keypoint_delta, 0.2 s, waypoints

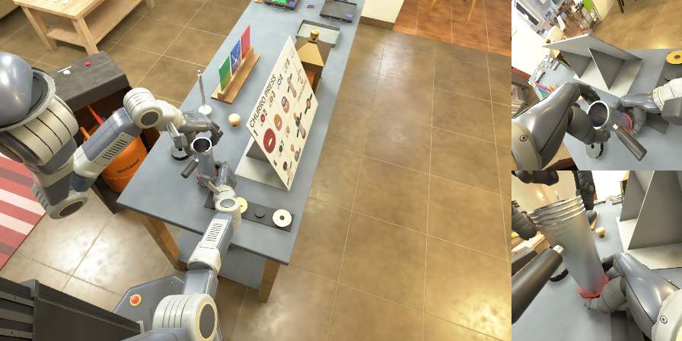R -130 855 528, -65 63 43, 53 -4 85, 60, tips 15 12 125, 24 87 128, 6 86 125, -10 43 56, -22 42 51. L -132 706 534, 0 100 -1, -79 0 -61, 63, tips 15 -8 124, 24 -85 126, 6 -86 125, -10 -41 65, -22 -39 59. Base. Camera 874, 3 84 54, 100 -3 0

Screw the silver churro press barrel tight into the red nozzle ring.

R500500501508499512492501487t501536491i499491500m500472492r500500500l501499501 L499501502529499471471499529t500500500i500500500m500500500r500501500l500500500 B500500500
